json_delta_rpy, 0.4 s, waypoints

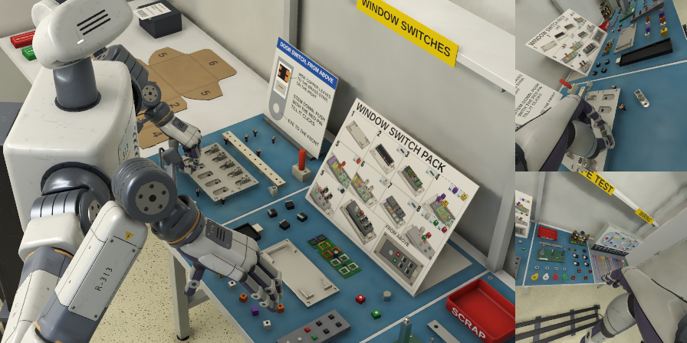R 349 -394 546, 0 0 -100, 100 0 0, 96, tips 15 -12 123, 21 106 124, 4 106 125, -13 107 122, -28 104 102. L 158 499 55, 6 -2 -100, -97 25 -6, 7, tips 15 -31 124, 16 -64 126, 6 -44 68, -10 -40 60, -21 -40 55. Base. Camera 423 -1174 1392, -4 78 -63, 100 5 0

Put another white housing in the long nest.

{"right": {"position": {"x": 0.2, "y": -0.1, "z": -0.1}}, "left": {"position": {"x": 20.1, "y": 36.2, "z": 1.0}, "rotation": {"roll": 0.2, "pitch": 0.5, "yaw": 41.4}, "grip": 0.00, "thumb": {"thumb_x": 0.9, "thumb_y": -5.2, "thumb_z": -1.2}, "index": {"index_x": 0.6, "index_y": 5.2, "index_z": -1.2}, "middle": {"middle_x": 0.0, "middle_y": -1.0, "middle_z": -1.0}, "ring": {"ring_x": 0.0, "ring_y": -1.0, "ring_z": -1.0}, "little": {"little_x": 0.0, "little_y": -1.0, "little_z": -1.0}}, "base": {"forward": -0.1, "left": 0.1, "turn_left": 0.0}}
